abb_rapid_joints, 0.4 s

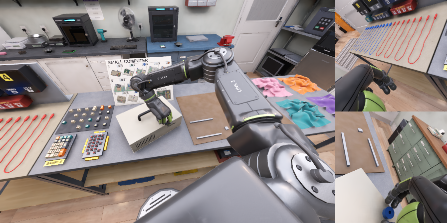R joints 99 27 -114 87 -63 103 28, 413 -182 112, 0 0 -100, -89 -47 0, 27, tips 15 26 124, 24 68 125, 7 68 125, -10 41 65, -21 39 59. L joints 125 104 -107 130 62 -89 58, 346 469 218, 0 0 -100, -82 -57 0, 39, tips 15 -20 124, 23 -74 126, 6 -74 125, -10 -40 66, -21 -39 60. Torso joints 464. Base. Head -28 48. Camera 92 -35 571, 59 -31 -74, -47 -88 0
T_ROB_R: MoveAbsJ [99.3,26.7,-113.9,87.3,-62.6,103.2,28.4], vmax, fine, tool0;
T_ROB_R: g_MoveTo 27.4;
T_ROB_R: Set_thumb [14.8,25.6,124.2];
T_ROB_R: Set_index [23.7,68.1,125.3];
T_ROB_R: Set_middle [6.6,68.0,124.8];
T_ROB_R: Set_ring [-9.9,41.0,65.3];
T_ROB_R: Set_little [-21.2,39.3,58.8];
T_ROB_L: MoveAbsJ [125.0,104.4,-107.4,130.1,62.0,-89.0,57.5], vmax, fine, tool0;
T_ROB_L: g_MoveTo 39.5;
T_ROB_L: Set_thumb [14.9,-19.7,124.1];
T_ROB_L: Set_index [23.2,-74.0,125.7];
T_ROB_L: Set_middle [5.8,-74.4,125.4];
T_ROB_L: Set_ring [-9.9,-39.9,65.9];
T_ROB_L: Set_little [-21.4,-39.2,59.5];
Set_torso [464.2];
Set_base [0.0,0.0,0.0];
Set_head [-27.9,47.9];

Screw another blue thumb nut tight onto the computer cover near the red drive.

T_ROB_R: MoveAbsJ [106.2,23.4,-120.8,103.6,-82.1,100.2,-2.9], vmax, fine, tool0;
T_ROB_R: Set_thumb [14.8,26.0,124.1];
T_ROB_R: Set_index [23.7,68.0,125.3];
T_ROB_R: Set_middle [6.6,68.1,124.8];
T_ROB_R: Set_ring [-9.9,40.0,65.9];
T_ROB_R: Set_little [-20.9,39.3,58.8];
T_ROB_L: MoveAbsJ [124.9,104.4,-107.6,130.2,61.8,-88.9,57.7], vmax, fine, tool0;
T_ROB_L: g_MoveTo 39.6;
T_ROB_L: Set_thumb [15.0,-19.5,124.1];
T_ROB_L: Set_middle [5.9,-74.3,125.5];
T_ROB_L: Set_ring [-10.0,-40.7,65.2];
T_ROB_L: Set_little [-21.0,-39.3,59.0];
Set_torso [465.4];
Set_base [0.0,0.1,0.0];
